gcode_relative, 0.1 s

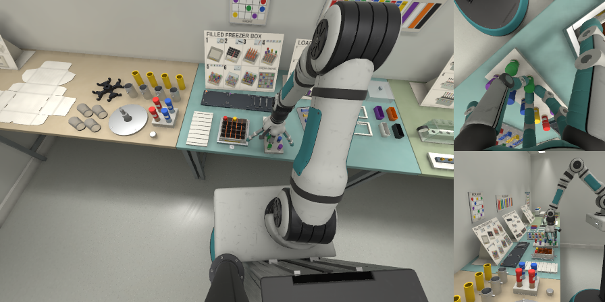R 478 -54 56, 0 0 -100, 99 -17 0, 16, tips 0 -15 147, 107 -35 134, 10 13 146, -9 14 147, -106 -34 135. Base. Camera 6 183 855, 45 -2 -89, -5 -100 0

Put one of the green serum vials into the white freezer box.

G91 G1 X0.9 Y0.2 Z8.7 A0.0 B0.0 C0.0 S1.5
